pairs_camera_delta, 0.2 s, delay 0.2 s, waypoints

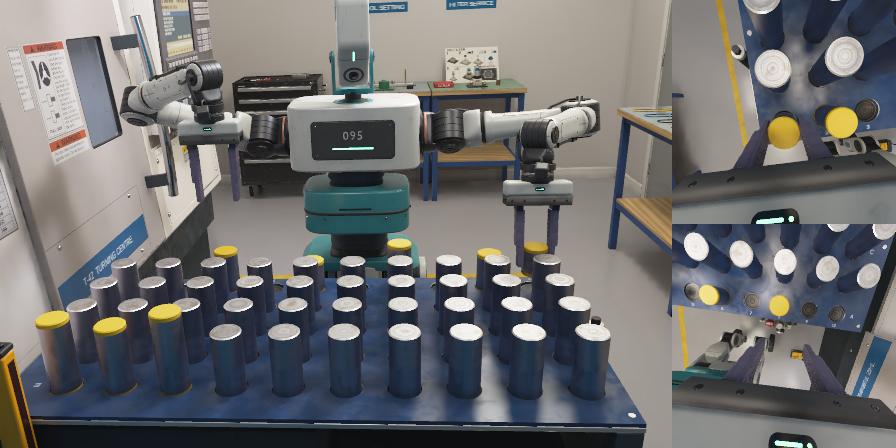R -260 -64 1361, 5 94 34, -100 2 9, 70. L 412 76 1277, 2 99 17, -100 1 9, 50. Camera 579, -4 -94 -34

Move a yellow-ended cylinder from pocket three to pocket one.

R: position x=-1 y=-1 z=+1 rotation rx=+0.0 ry=-0.1 rz=+0.2 | L: position x=+1 y=+29 z=+13 rotation rx=+0.0 ry=-0.1 rz=-0.2 grip=-14
